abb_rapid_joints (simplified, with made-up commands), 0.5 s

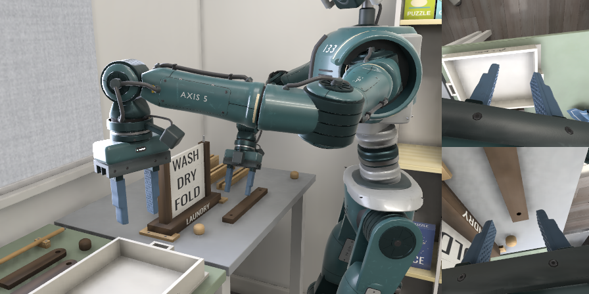R joints 61 52 -97 120 -123 49 4, 359 -109 78, 14 40 -90, -94 35 1, 58. L joints 76 69 -65 75 82 -101 143, 469 514 279, -1 1 -100, 65 76 0, 45. Torso joints 485. Base. Camera 257 1142 560, 12 -96 -26, -99 -12 -2
T_ROB_R: MoveAbsJ [60.8,52.1,-96.6,119.6,-122.8,49.1,4.2], v10, fine, tool0;
T_ROB_R: g_MoveTo 58.1;
T_ROB_L: MoveAbsJ [76.2,69.2,-65.3,74.9,81.7,-100.7,143.4], v10, fine, tool0;
T_ROB_L: g_MoveTo 45.5;
Set_torso [484.7];
Set_base [0.0,0.0,0.0];

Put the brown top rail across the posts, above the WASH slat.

T_ROB_R: MoveAbsJ [58.0,50.8,-97.2,117.2,-125.7,47.1,4.5], v40, fine, tool0;
Set_base [0.0,0.1,0.0];
